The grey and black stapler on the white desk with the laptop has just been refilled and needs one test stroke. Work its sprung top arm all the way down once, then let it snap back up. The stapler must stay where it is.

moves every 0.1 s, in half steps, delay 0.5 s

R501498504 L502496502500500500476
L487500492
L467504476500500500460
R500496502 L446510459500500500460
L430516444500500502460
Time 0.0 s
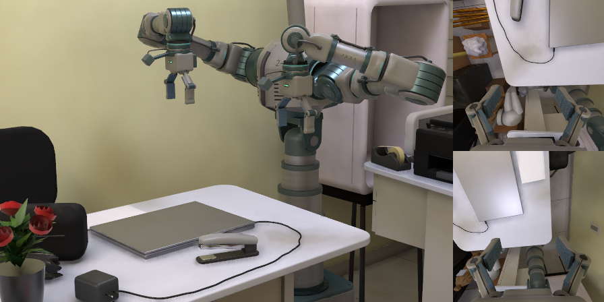C512 R471572762500600500448500586096e450529839 L545581700501600500448500585096e619552698

L423522437498500502474
L421524437498500502470
L421526439
L423528439
L425534439e415500488
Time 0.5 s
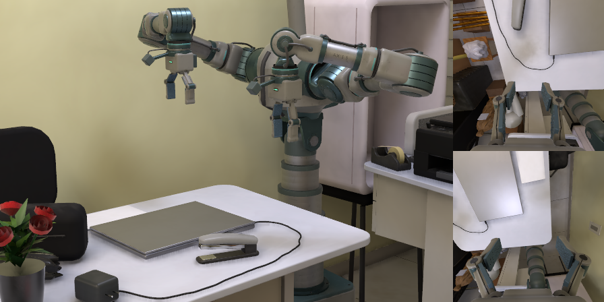C512 R471572762500600500448500586096e450529839 L536583693501600501448500585039e615547696

L425538439
L428546442
L432552444
L437562451
L444572457
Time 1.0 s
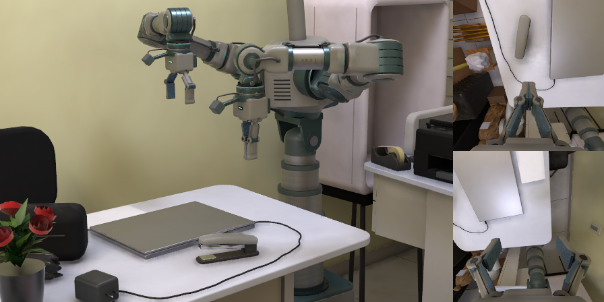C512 R471572762500600500448500586096e450529839 L515591676501600501448500585000e595537693

L457566467
L475552480
L489530492e473518504
L498510500497500504500e488502502
Le494502501
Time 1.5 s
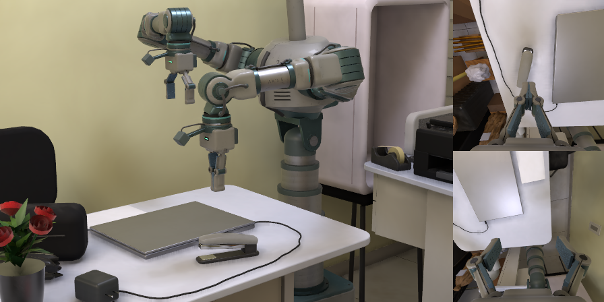C512 R471572762500600500448500586096e450529839 L496607660501600501448500585000e571542692

hold
hold
hold
hold
L501494504
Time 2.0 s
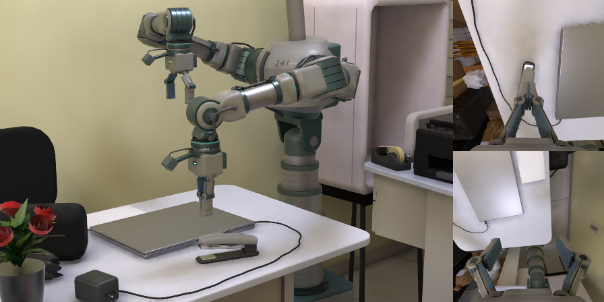C512 R471572762500600500448500586096e450529839 L491617656500600500448500585000e561547693

L501492506
L503492507
L503492507
L501494504
hold
hold
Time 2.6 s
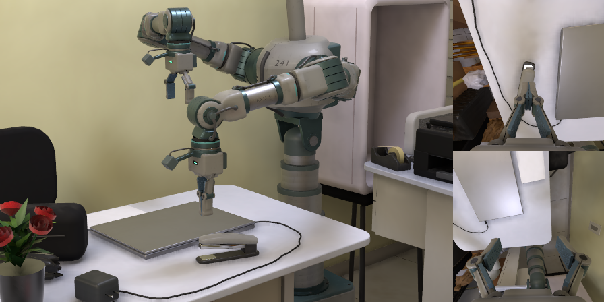C512 R471572762500600500448500586096e450529839 L491617656500600500448500585000e562547693

L502510502
L504534503
L504550503
L504552501
L502546500
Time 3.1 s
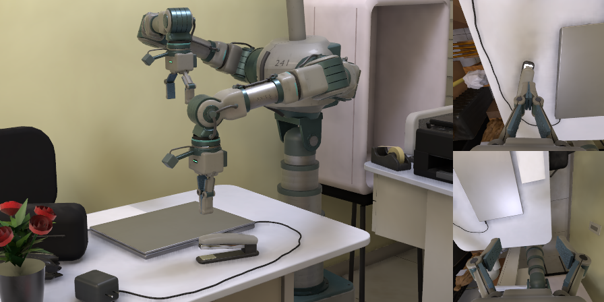C512 R471572762500600500448500586096e450529839 L491616656500600500448500585000e562547693

L500540502
L500532502
L500532502
L500536502
L501534504
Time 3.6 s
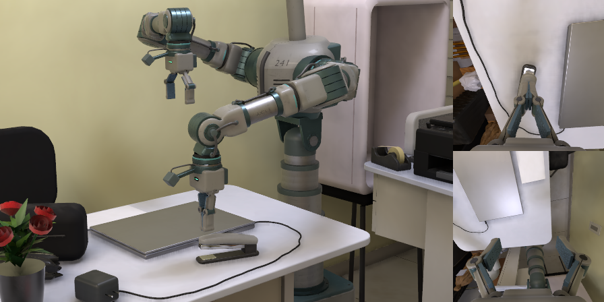C512 R471572762500600500448500586096e450529839 L492628656500600500448500585000e561552693

L501532504
L503534505
L503534505
L503534505
L503534505
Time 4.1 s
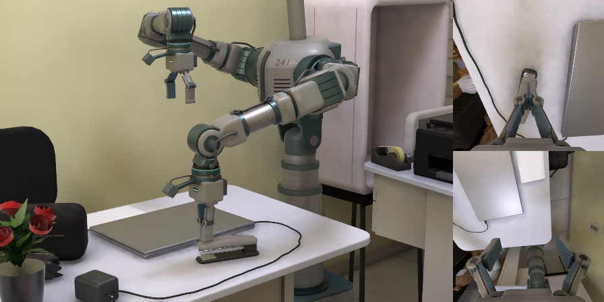C512 R471572763500600499448501586096e450529839 L491633656500600500448500585000e559556693

hold
hold
L507496507
L511460510
L514436516
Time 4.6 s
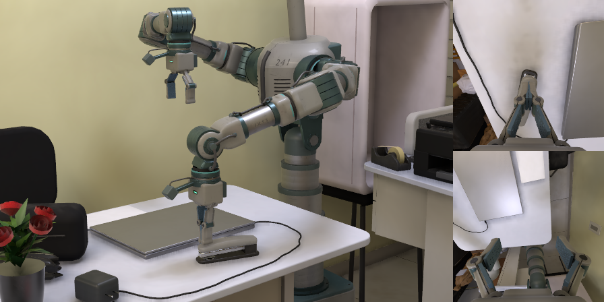C512 R471572763500600499448501586096e451529838 L491634656500600500448500585000e558557693

L515420521500500500540e527460496
L522406528500500500540e533456497
L525408536500500500540e535458499
L528416543500500500540
L533430546500500498540
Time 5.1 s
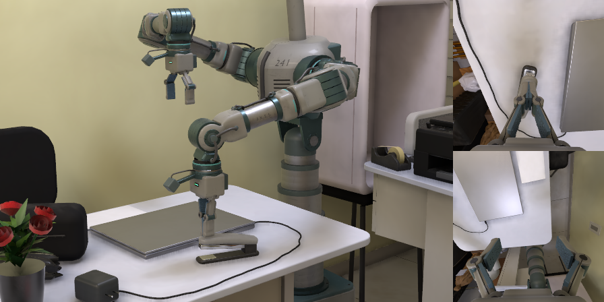C512 R471573762500600500448500586096e451529838 L492628657500600500448500585000e560555693

L530446541502500498540
L523464532502500500526
L513482520
L505492509
hold
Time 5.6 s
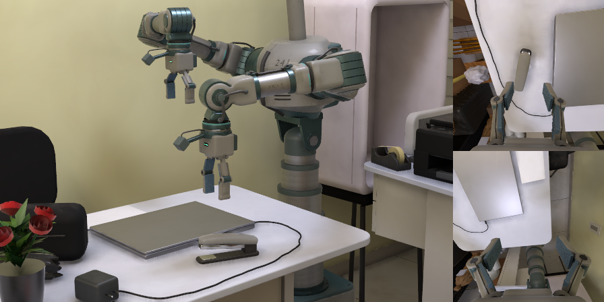C512 R471572762500600500448500586096e450528839 L498607665500600499448500585062e572544692

hold
hold
hold
L502498502
hold
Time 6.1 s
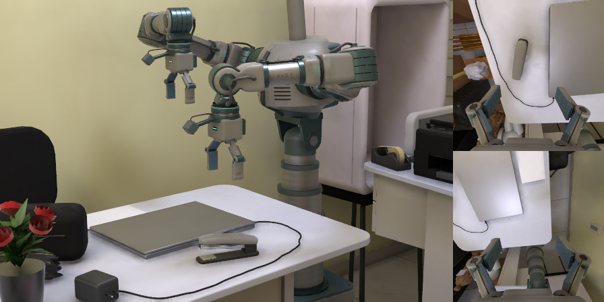C512 R471572762500600500448500586096e450528839 L502601670499600500448500585096e579541691

hold
hold
hold
hold
hold
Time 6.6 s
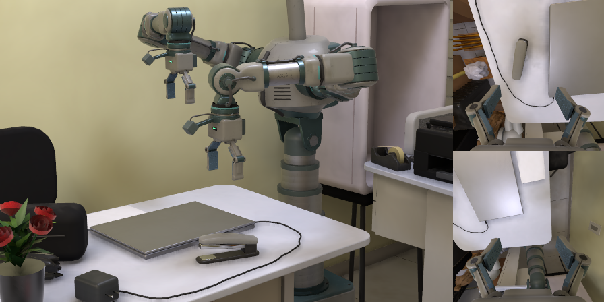C512 R471572762500600500448500586096e450528839 L502601670500600500448500585096e579541691

hold
hold
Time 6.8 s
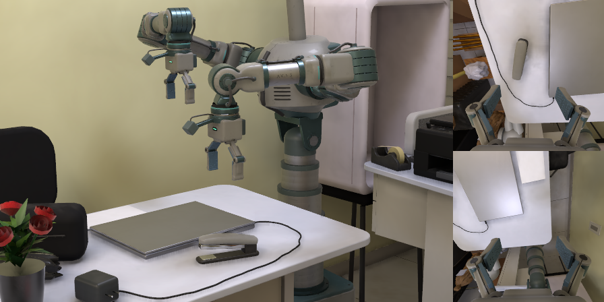C512 R471572762500600500448500586096e450528839 L502601670500600500448500585096e579541691

hold
hold
hold
hold
hold
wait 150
done
